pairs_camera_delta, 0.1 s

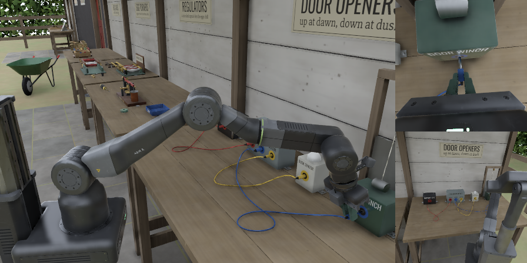R 440 238 923, 36 80 49, 42 33 -84, 13. Base. Camera 630, -2 -93 -37

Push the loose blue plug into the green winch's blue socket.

position x=+9 y=-2 z=+4 rotation rx=+0.0 ry=+0.0 rz=-0.1 grip=-13 | base forward=+0 left=+0 turn_left=+0.0
